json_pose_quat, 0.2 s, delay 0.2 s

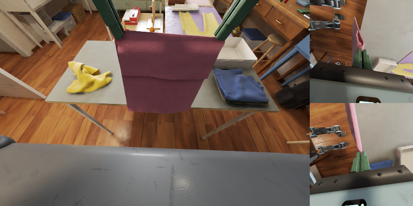R 450 -134 316, 0 22 -97, 100 1 0, 3. L 452 94 314, 0 -24 -97, 100 1 0, 4. Base. Camera 201 2 428, 51 2 -86, 4 -100 0
{"right": {"position": [0.450, -0.134, 0.316], "rotation": [0.078, -0.700, -0.705, -0.081], "gripper": 0.003}, "left": {"position": [0.452, 0.094, 0.314], "rotation": [0.086, 0.699, 0.705, -0.084], "gripper": 0.004}, "base": [0.000, 0.000, 0.000]}

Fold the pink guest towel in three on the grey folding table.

{"right": {"position": [0.451, -0.134, 0.315], "rotation": [0.079, -0.701, -0.705, -0.079], "gripper": 0.000}, "left": {"position": [0.454, 0.094, 0.313], "rotation": [0.083, 0.700, 0.705, -0.084], "gripper": 0.000}, "base": [0.002, 0.000, 0.000]}
